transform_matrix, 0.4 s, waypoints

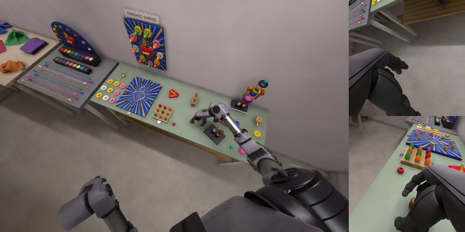R 398 -319 84, -25 28 -93, 82 57 -5, 25, tips 15 19 124, 23 74 125, 5 43 74, -11 40 66, -27 38 59. L 276 329 225, -34 28 -90, -93 1 36, 96, tips 15 12 123, 26 -105 124, 5 -106 125, -16 -106 122, -40 -102 103. Base. Head -28 66. Camera 213 -28 887, 36 -19 -91, -47 -88 0
right matrix: -0.516 0.820 -0.248 0.398 0.772 0.571 0.280 -0.319 0.371 -0.047 -0.927 0.084; gripper: 0.025; thumb: 0.015 0.019 0.124; index: 0.023 0.074 0.125; middle: 0.005 0.043 0.074; ring: -0.011 0.040 0.066; little: -0.027 0.038 0.059
left matrix: -0.112 -0.932 -0.343 0.276 -0.961 0.014 0.277 0.329 -0.253 0.361 -0.898 0.225; gripper: 0.096; thumb: 0.015 0.012 0.123; index: 0.026 -0.105 0.124; middle: 0.005 -0.106 0.125; ring: -0.016 -0.106 0.122; little: -0.040 -0.102 0.103
base: 0.000 0.000 0.000
head: -0.487 1.150

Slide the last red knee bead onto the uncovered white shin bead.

right matrix: -0.104 0.990 -0.091 0.470 0.923 0.130 0.363 -0.209 0.372 -0.046 -0.927 0.070; thumb: 0.015 0.018 0.124; index: 0.023 0.073 0.125; middle: 0.005 0.044 0.073
left matrix: -0.112 -0.932 -0.343 0.276 -0.961 0.014 0.276 0.329 -0.252 0.361 -0.898 0.225
